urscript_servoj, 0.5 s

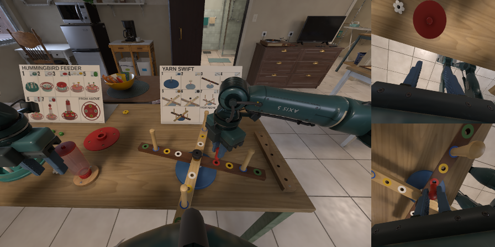R joints 88 33 -85 111 -92 94 -43, 408 -91 995, 2 1 -100, -86 -51 -2, 17. L joints 102 90 -89 133 -81 100 -131, 296 351 1042, 0 0 -100, 10 -100 0, 48. Torso joints 416. Base. Camera 114 3 1354, 77 3 -64, 4 -100 0
servoj([1.5275, 0.5746, -1.4815, 1.9326, -1.5983, 1.6332, -0.7476]) # right
rq_move(216) # right
servoj([1.7853, 1.5737, -1.5504, 2.3198, -1.4130, 1.7442, -2.2862]) # left
rq_move(144) # left
set_torso([0.416])
set_base([0.000, 0.000, 0.0000])

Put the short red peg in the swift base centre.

servoj([1.4966, 0.5888, -1.5044, 1.9632, -1.6591, 1.5947, -0.7336]) # right
rq_move(254) # right
set_base([0.000, 0.000, -0.0001])
